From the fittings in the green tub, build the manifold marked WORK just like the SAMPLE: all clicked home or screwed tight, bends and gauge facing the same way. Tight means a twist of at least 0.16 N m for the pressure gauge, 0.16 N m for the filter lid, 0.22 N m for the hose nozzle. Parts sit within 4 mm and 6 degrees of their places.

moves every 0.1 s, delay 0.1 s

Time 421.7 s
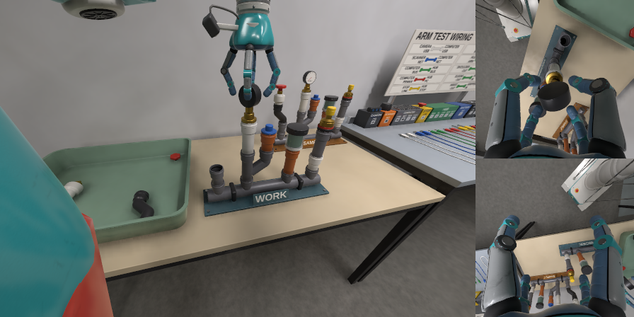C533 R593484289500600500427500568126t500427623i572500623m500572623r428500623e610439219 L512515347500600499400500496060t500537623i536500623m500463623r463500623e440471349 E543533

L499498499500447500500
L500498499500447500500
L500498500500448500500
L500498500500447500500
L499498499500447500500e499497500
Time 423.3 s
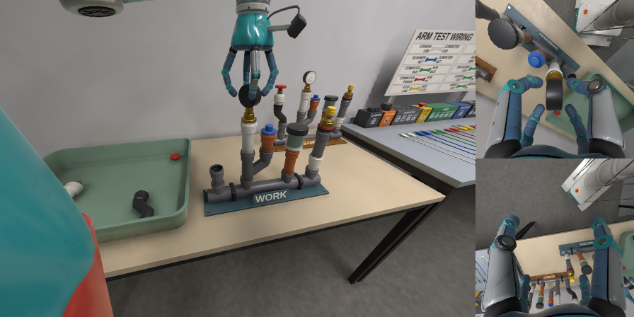C533 R593484289500600500427500568126t500427623i572500623m500572623r428500623e610439219 L512515347500600499511499401051t500532623i532500623m500468623r467500623e440471349 E543533

Lt500495500i495500500m500505500r504500500
Lt500495500i495500500m500505500r505500500
Lt500495500i495500500m500505500
Lt500495500i495500500m500505500r504500500
Lt500495500i495500500m500505500r505500500
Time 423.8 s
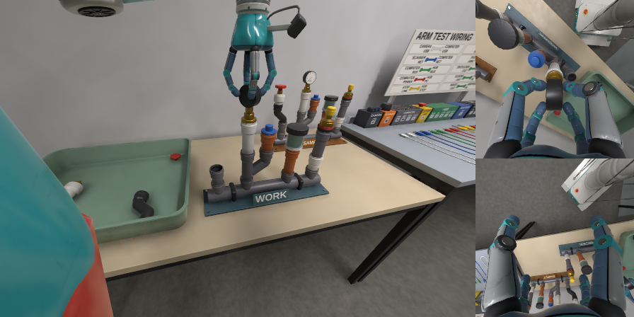C533 R593484289500600500427500568126t500427623i572500623m500572623r428500623e610439219 L512515347500600499511500401036t500524623i525500623m500474623r473500623e440471349 E543533

L500498499500511500500t500501500i499500500m500500499
L500498499500532500500t500501499m500500499r505500500
L499499500500547499500t500494497i492500497m500507497r506500498
L499499499500552499500t500483493i479500490m500521491r519500491
L499498499500553500500t500477489i469500482m500531483r529500483
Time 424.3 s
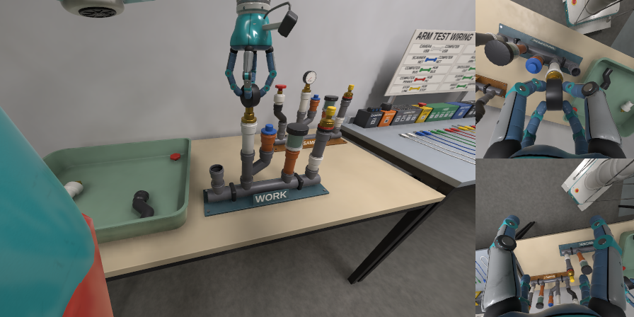C533 R593484289500600500427500568126t500427623i572500623m500572623r428500623e610439219 L512515347500600500471500404033t500523623i524500623m500476623r477500623e439471349 E543533

L500498499500553500500r528500483
L499498499500553500500m500528484
L499498499500553500500
L499498499500553500500r527500484e499498500
L499498499500553500500
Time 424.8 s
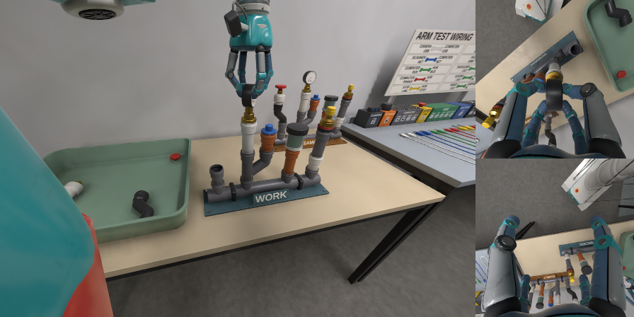C533 R593484289500600500427500568126t500427623i572500623m500572623r428500623e610439219 L512515347501600499404500471027t500520622i522500623m500479622r479500622e439472349 E543533

L499498499500553500500
L499498499500552500500
L499498499500553501500
L499498499500553501500
L499498499500553500500
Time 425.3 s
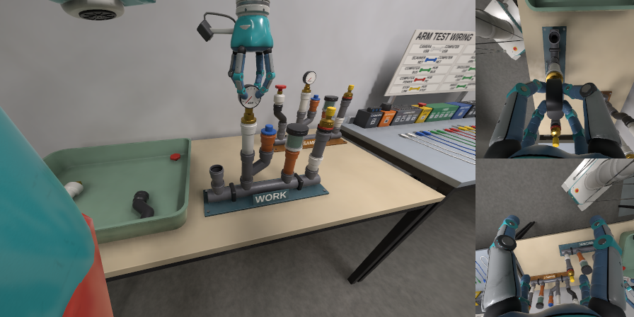C533 R593485289500600500427500568126t500427623i572500623m500572623r428500623e610439219 L512516347500600499429501571027t500520622i522500623m500479622r479500622e440472349 E543533

L498498499500553500500
L498498499500553500500
L499498499500553500500t500479488i469500481m500529482r528500483e500498500
L499498500500553500500t500477486i467500478m500532479r531500480
L499498500500553500500
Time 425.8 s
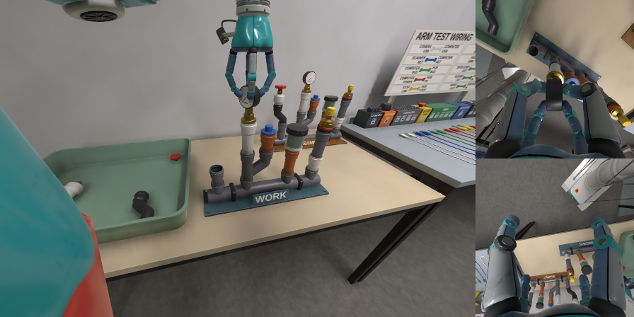C533 R593485289500600500427500568126t500427623i572500623m500572623r428500623e610439219 L512516347500600499520501598027t500520622i521500623m500479622r479500622e440472349 E543533

L499498499501552500500
L499498500501552500500
L499498500500553500500
L499498500500553500500
L499498500500541500500
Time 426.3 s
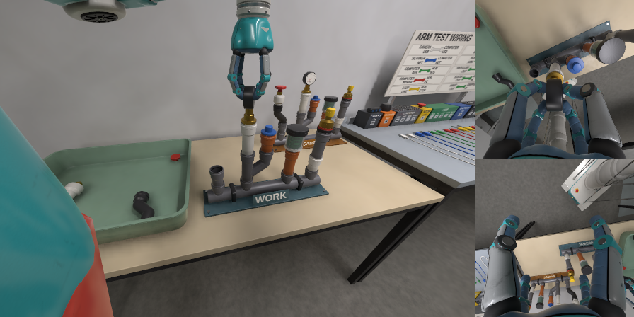C533 R593485289500600500427500568126t500427623i572500623m500572623r428500623e610439219 L512516347500600499588500547027t500519622i522500623m500479622r479500622e440473349 E543533

L499498500501520500500
hold
L499497500500501500500
hold
hold
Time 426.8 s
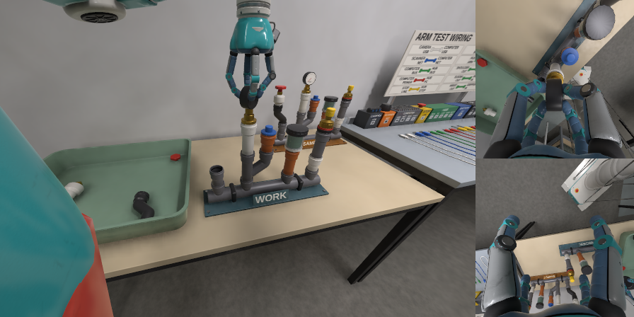C533 R593485289500600500427500568126t500427623i572500623m500572623r428500623e610439219 L512516347500600499599500511027t500519622i521500623m500479622r479500622e440473349 E543533

Lt500488494i481500491m500518492r517500492
Lt500499500i499500500m500501500r501500500
Lt500501500i501500500m500499500r499500500
Lt500502500i502500500m500497500r498500500
Lt500503499i503500499m500497499r497500499
Lt500508500i508500500m500492500r492500500
Lt500515500i515500499m500486500r485500500
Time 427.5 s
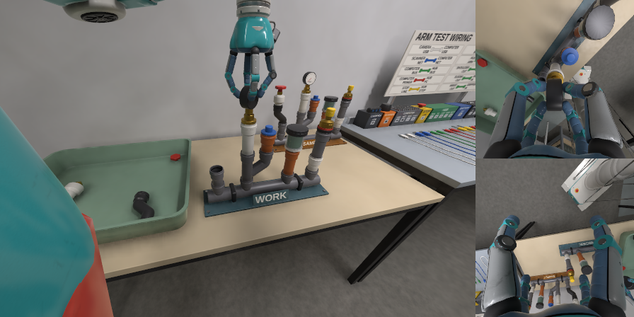C533 R593485289500600500427500568126t500427623i572500623m500572623r428500623e610439219 L512516347500600499599500511034t500523623i524500623m500476622r476500623e440473349 E543533

Li511500500m500489501
Lt500507500i506500500r493500500
hold
L499499499500488500500
L499499499500467500500
